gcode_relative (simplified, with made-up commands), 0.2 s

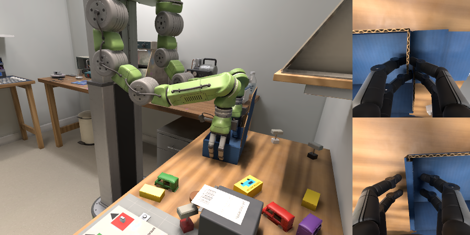R 513 -89 812, 0 0 -100, -10 100 0, 37, tips 18 -27 146, 18 26 146, -18 26 146, -18 -26 146. L 499 120 806, 3 0 -100, -5 100 0, 0, tips 19 1 141, 18 -12 145, -18 -2 143, -18 12 146. Base. Camera 732 -762 1199, -49 80 -34, 85 53 3

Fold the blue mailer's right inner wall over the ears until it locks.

T1 G91 G1 X0.0 Y0.0 Z0.0 A0.0 B0.0 C0.0 S39.5
T1 M100 (index) 0.0 1.4 0.5
T1 M100 (middle) 0.0 1.5 0.5
T1 M100 (ring) 0.0 -0.6 0.9
